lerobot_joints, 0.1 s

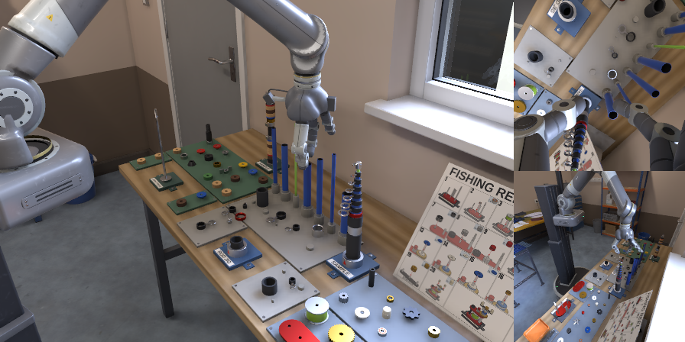R joints 10 44 -27 92 12 59 -82, 593 -287 270, 4 3 -100, 95 30 5, 37, tips 0 -31 176, 30 123 159, 0 29 178, -30 123 159. Torso joints 894. Base. Camera -266 -850 763, 68 57 -46, 63 -78 -4
{"j1.pos": 10.1, "j2.pos": 43.6, "j3.pos": -27.2, "j4.pos": 91.7, "j5.pos": 11.9, "j6.pos": 58.6, "j7.pos": -81.6, "grip.pos": 24, "thumb_x.pos": 0.0, "thumb_y.pos": -31.3, "thumb_z.pos": 175.7, "index_x.pos": 30.3, "index_y.pos": 122.7, "index_z.pos": 158.8, "middle_x.pos": 0.0, "middle_y.pos": 29.2, "middle_z.pos": 177.8, "ring_x.pos": -30.3, "ring_y.pos": 122.7, "ring_z.pos": 158.8, "t1.pos": 893.8, "forward.pos": 0.0, "left.pos": 0.0, "turn_left.pos": 0.0}

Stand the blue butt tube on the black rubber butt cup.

{"j1.pos": 11.8, "j2.pos": 50.3, "j3.pos": -29.5, "j4.pos": 80.1, "j5.pos": 12.2, "j6.pos": 64.8, "j7.pos": -73.3, "grip.pos": 25, "thumb_x.pos": 0.0, "thumb_y.pos": -31.2, "thumb_z.pos": 175.8, "index_x.pos": 30.3, "index_y.pos": 125.0, "index_z.pos": 157.2, "middle_x.pos": 0.0, "middle_y.pos": 29.6, "middle_z.pos": 177.9, "ring_x.pos": -30.3, "ring_y.pos": 125.0, "ring_z.pos": 157.2, "t1.pos": 893.8, "forward.pos": 0.0, "left.pos": 0.0, "turn_left.pos": 0.0}
